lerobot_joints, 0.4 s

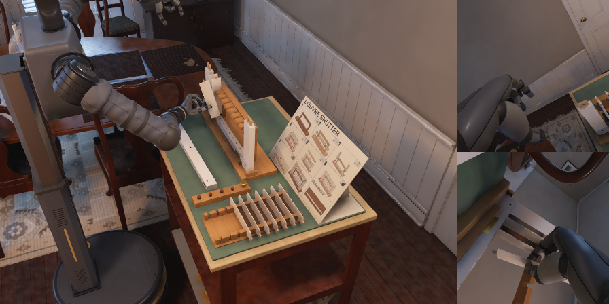R joints 46 13 -98 79 -58 -50 32, 582 76 165, 99 -12 -9, 12 99 4, 0, tips 15 39 124, 16 55 125, 7 45 63, -10 42 56, -22 42 51. L joints 91 74 -72 131 53 -75 62, 518 285 493, 35 2 -94, -94 -5 -35, 43, tips 15 -7 124, 15 -86 125, 6 -43 74, -10 -40 66, -22 -39 59. Torso joints 900. Base. Camera 47 -1435 1191, 30 72 -63, 92 -39 -1
{"right_j1.pos": 46.2, "right_j2.pos": 12.7, "right_j3.pos": -98.0, "right_j4.pos": 78.7, "right_j5.pos": -57.7, "right_j6.pos": -49.9, "right_j7.pos": 32.2, "right_grip.pos": 0, "right_thumb_x.pos": 15.0, "right_thumb_y.pos": 39.0, "right_thumb_z.pos": 123.6, "right_index_x.pos": 16.2, "right_index_y.pos": 55.4, "right_index_z.pos": 125.0, "right_middle_x.pos": 6.8, "right_middle_y.pos": 44.6, "right_middle_z.pos": 63.1, "right_ring_x.pos": -10.4, "right_ring_y.pos": 42.3, "right_ring_z.pos": 56.1, "right_little_x.pos": -22.0, "right_little_y.pos": 41.6, "right_little_z.pos": 50.9, "left_j1.pos": 91.4, "left_j2.pos": 73.9, "left_j3.pos": -72.0, "left_j4.pos": 131.0, "left_j5.pos": 53.1, "left_j6.pos": -75.4, "left_j7.pos": 62.2, "left_grip.pos": 45, "left_thumb_x.pos": 15.1, "left_thumb_y.pos": -7.1, "left_thumb_z.pos": 124.4, "left_index_x.pos": 15.1, "left_index_y.pos": -86.4, "left_index_z.pos": 125.5, "left_middle_x.pos": 6.0, "left_middle_y.pos": -43.4, "left_middle_z.pos": 74.2, "left_ring_x.pos": -9.9, "left_ring_y.pos": -39.9, "left_ring_z.pos": 65.8, "left_little_x.pos": -21.7, "left_little_y.pos": -39.4, "left_little_z.pos": 59.4, "t1.pos": 900.3, "forward.pos": 0.0, "left.pos": 0.0, "turn_left.pos": 0.0}

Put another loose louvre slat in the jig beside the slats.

{"right_j1.pos": 47.6, "right_j2.pos": 11.4, "right_j3.pos": -100.0, "right_j4.pos": 71.5, "right_j5.pos": -68.3, "right_j6.pos": -44.9, "right_j7.pos": 43.0, "right_grip.pos": 0, "right_thumb_x.pos": 16.1, "right_thumb_y.pos": 51.6, "right_thumb_z.pos": 119.1, "right_index_x.pos": 18.1, "right_index_y.pos": 43.7, "right_index_z.pos": 120.6, "right_middle_x.pos": 6.7, "right_middle_y.pos": 44.6, "right_middle_z.pos": 62.9, "right_ring_x.pos": -10.6, "right_ring_y.pos": 42.5, "right_ring_z.pos": 56.0, "right_little_x.pos": -21.3, "right_little_y.pos": 40.8, "right_little_z.pos": 51.5, "left_j1.pos": 91.4, "left_j2.pos": 73.9, "left_j3.pos": -72.0, "left_j4.pos": 131.1, "left_j5.pos": 53.1, "left_j6.pos": -75.5, "left_j7.pos": 62.3, "left_grip.pos": 45, "left_thumb_x.pos": 15.1, "left_thumb_y.pos": -7.2, "left_thumb_z.pos": 124.4, "left_index_x.pos": 14.6, "left_index_y.pos": -86.2, "left_index_z.pos": 125.5, "left_middle_x.pos": 6.0, "left_middle_y.pos": -43.5, "left_middle_z.pos": 73.8, "left_ring_x.pos": -9.9, "left_ring_y.pos": -39.9, "left_ring_z.pos": 65.9, "left_little_x.pos": -21.5, "left_little_y.pos": -39.4, "left_little_z.pos": 59.4, "t1.pos": 900.4, "forward.pos": 0.0, "left.pos": 0.0, "turn_left.pos": 0.0}
